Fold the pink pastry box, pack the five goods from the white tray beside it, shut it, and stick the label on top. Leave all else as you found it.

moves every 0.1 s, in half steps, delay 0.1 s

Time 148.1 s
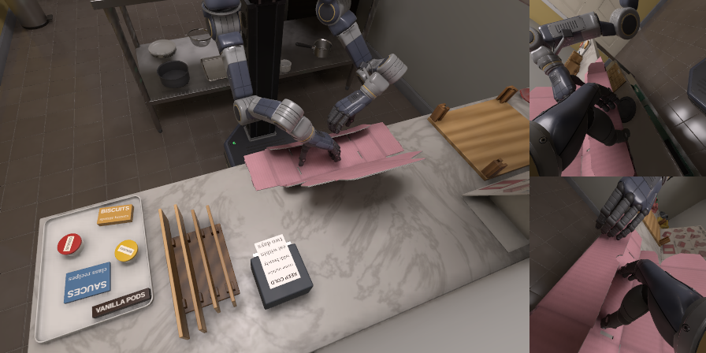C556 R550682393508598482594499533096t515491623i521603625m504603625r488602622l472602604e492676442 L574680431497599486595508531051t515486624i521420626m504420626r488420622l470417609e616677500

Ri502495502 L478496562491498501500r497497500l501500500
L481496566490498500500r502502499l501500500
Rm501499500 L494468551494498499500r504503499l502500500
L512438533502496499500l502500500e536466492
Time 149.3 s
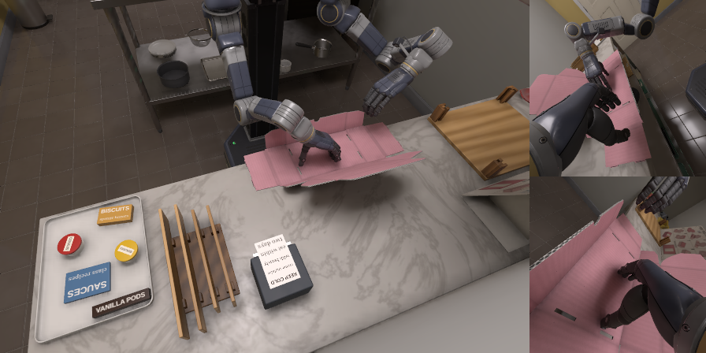C556 R550682393508598483594499533096t515491623i521603625m505603625r488602622l472602604e492676442 L602661431494600492589509544051t515486624i521420626m504420626r488419622l472417609e631660504

Ri502494502 L595518427505488504500e503456463
Rm500498501 L580530423502488503500e496460456
L561542417498486504500e488470452
L547550415495486503500
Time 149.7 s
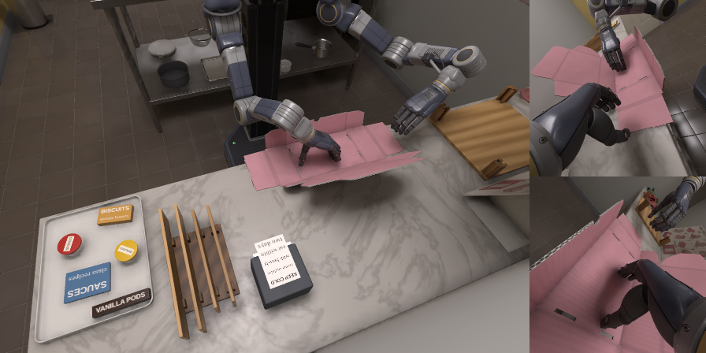C556 R550682393508598483594499533096t515491623i521602625m505603625r488602622l472602604e492676442 L622665416490599495585511552051t515486624i521420626m504420626r488419622l472417609e632651496

L543554415494486502500
Ri503494502m499497501 L537550424494486502500
L519530454
hold
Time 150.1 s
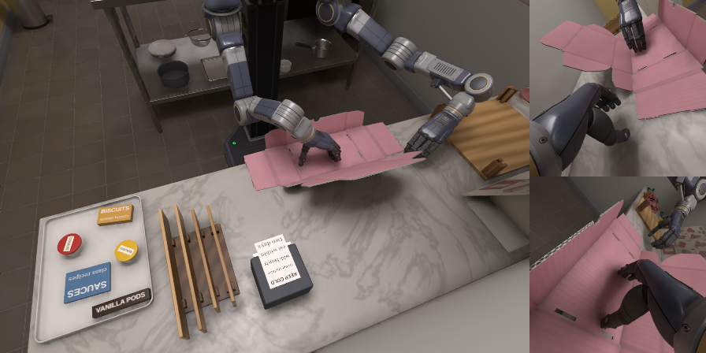C556 R550682393508598483594499534096t515491623i521602625m504603625r488602622l472602604e492676442 L631676399487599491578516560051t515486624i521420626m504420626r488419622l472417609e627644484

hold
hold
Ri503495501
L499502498
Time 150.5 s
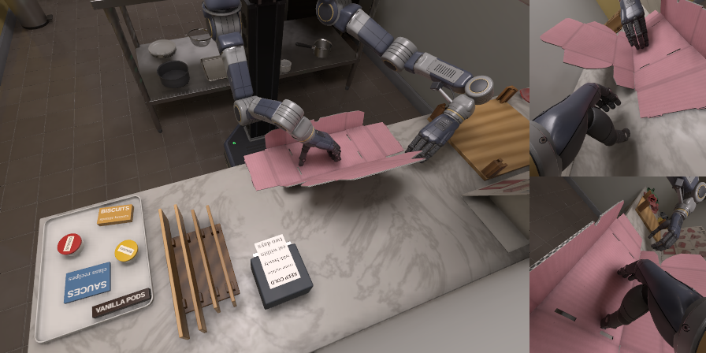C556 R550682393508598483594499534096t515491623i521601626m504602625r488602622l472602604e492676442 L631676399488599490578515560051t515486624i521420626m504420626r488419622l472417609e626644482

L497502500
Ri503497501
Rt503505501
Ri503498500
Ri503498500
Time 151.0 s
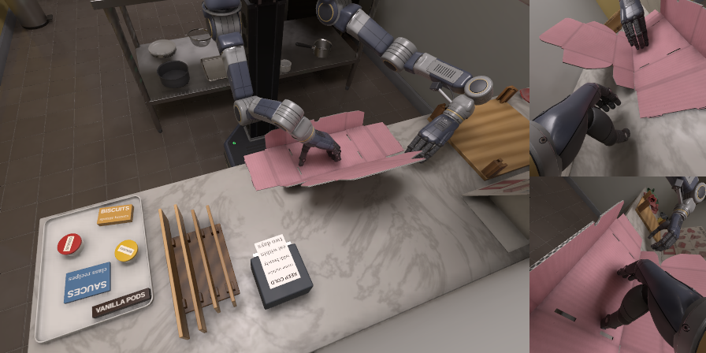C556 R550682393508598483594498534096t515490623i521600626m504602625r488602622l472602604e492676442 L631676399488599490578515560051t515486624i521420626m504420626r488419622l472417609e626644483

Ri503498500
Ri503499500 Lt506497501i500495500m500498500
Ri503500499 Lt531482498i502478497m500486502r500494500l500499500
Ri503501499 Lt551459485i504456487m500459498r498475499l497491498
Ri503502498m500498501 Lt547439467i505448476m500440485r496453489l493479492
Ri503504498 Lt518432455i504461477m500448479r496449480l490470485
